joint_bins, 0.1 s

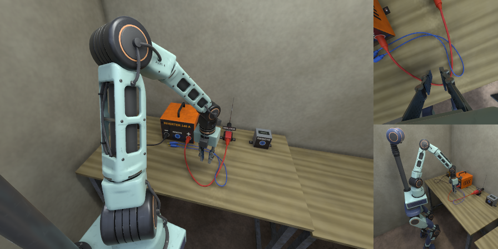R joints -30 24 -46 124 30 37 -35, 436 -66 103, 9 -1 -100, -2 -100 0, 26. Torso joints 347. Base. Camera -96 -191 700, 74 31 -60, 38 -93 -1

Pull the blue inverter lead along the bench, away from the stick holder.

141 131 128 128 132 128 115 48 128 128 128 128
